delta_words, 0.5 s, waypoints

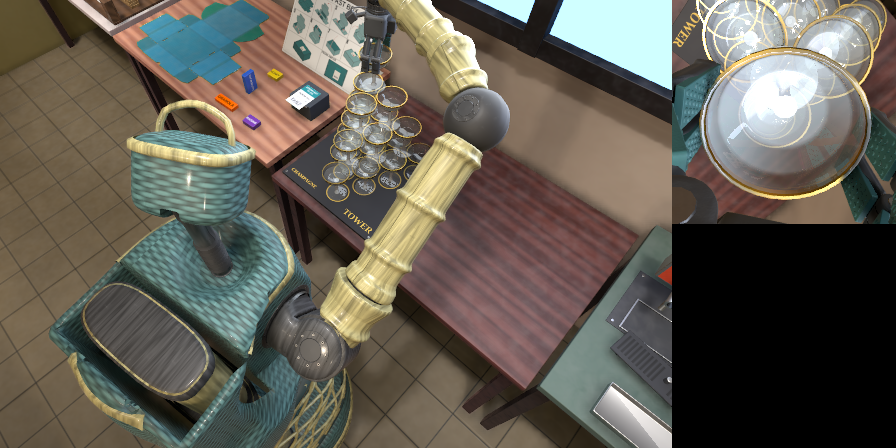R 85 799 1041, -1 100 0, 33 0 94, 90. Base. Camera 1279, -3 85 53, 100 3 0

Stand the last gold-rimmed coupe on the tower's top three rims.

R right 1 down 7 near 1 close 10 B500500500
